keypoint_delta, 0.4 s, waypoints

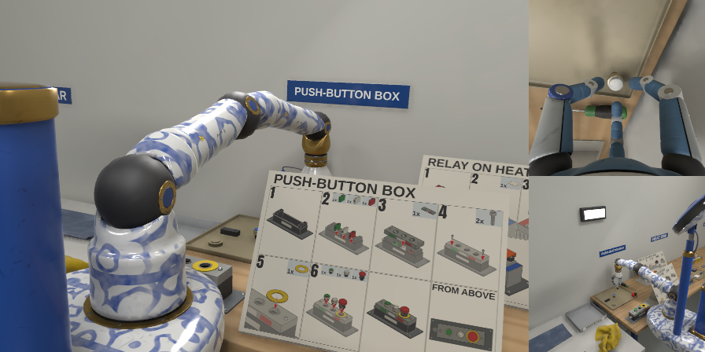R 148 407 1247, 4 100 8, 68 -8 73, 42, tips 0 -29 147, 25 14 146, -25 15 146. Base. Camera 468, 1 23 97, 100 -3 0

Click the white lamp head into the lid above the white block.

R499526500503499504497500497t500500500i501501501m500500501 B500500500
